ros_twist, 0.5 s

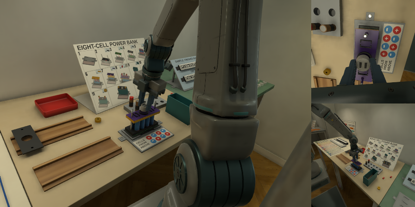R 455 -125 918, 12 3 -99, -95 -29 -12, 27. Camera -66 250 1282, 68 -55 -48, -58 -81 12

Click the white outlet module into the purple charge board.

twist: {linear: {x: -0.006, y: -0.001, z: -0.012}, angular: {x: 0.00, y: 0.00, z: 0.00}}
gripper: {position: 0.000}
